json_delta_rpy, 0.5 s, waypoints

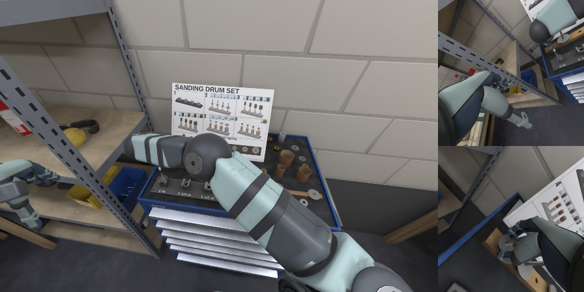R 644 -34 36, 0 -2 -100, 85 -53 1, 31, tips 13 16 104, 20 60 105, 6 59 106, -8 34 51. L 398 199 272, 1 -1 -100, -100 0 -1, 81, tips 13 10 103, 18 -89 104, 3 -89 105, -11 -90 102. Base. Camera 131 -31 548, 67 -29 -68, -39 -92 0

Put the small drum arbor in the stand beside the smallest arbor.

{"right": {"position": {"x": -0.2, "y": 0.2, "z": 22.3}, "grip": 0.20, "thumb": {"thumb_x": 0.0, "thumb_y": 9.0, "thumb_z": -2.0}, "index": {"index_x": 0.0, "index_y": -5.0, "index_z": -1.0}, "middle": {"middle_x": -0.1, "middle_y": -4.6, "middle_z": -1.5}, "ring": {"ring_x": 0.0, "ring_y": 0.5, "ring_z": -3.1}}, "left": {"position": {"x": -0.2, "y": 0.2, "z": 0.0}, "rotation": {"roll": -0.1, "pitch": 0.0, "yaw": 0.0}}, "base": {"forward": 0.0, "left": 0.3, "turn_left": 0.0}}
